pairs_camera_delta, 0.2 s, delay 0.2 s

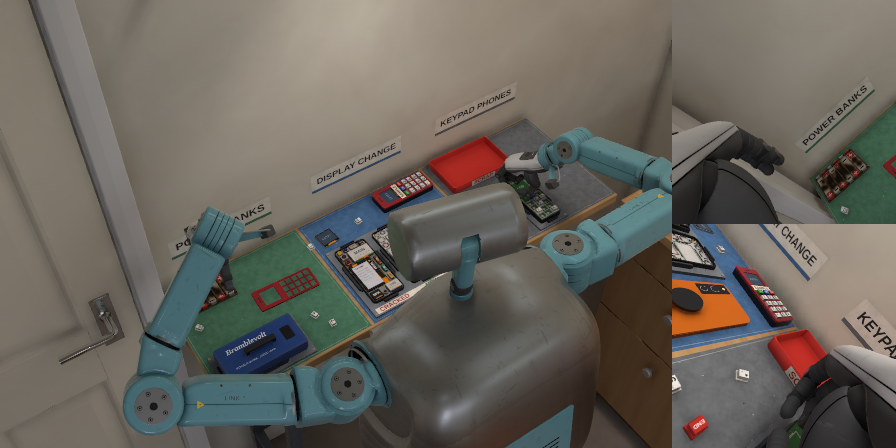R 423 -76 2077, 0 67 74, -80 -44 41, 5, tips 18 33 106, 18 61 108, 7 43 74. L -222 73 1598, 4 67 74, 53 61 -58, 96, tips 15 12 123, 21 -106 124, 4 -106 125. Base. Camera 1551, -4 -67 -74

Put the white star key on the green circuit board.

R: position x=-25 y=-5 z=+9 rotation rx=+1.2 ry=+12.9 rz=+13.5 grip=+1 thumb thumb_x=+0 thumb_y=+0 thumb_z=+0 index index_x=+0 index_y=-1 index_z=+0 middle middle_x=+0 middle_y=+0 middle_z=+0 | L: position x=+0 y=+0 z=+1 | base forward=+0 left=+0 turn_left=+0.0
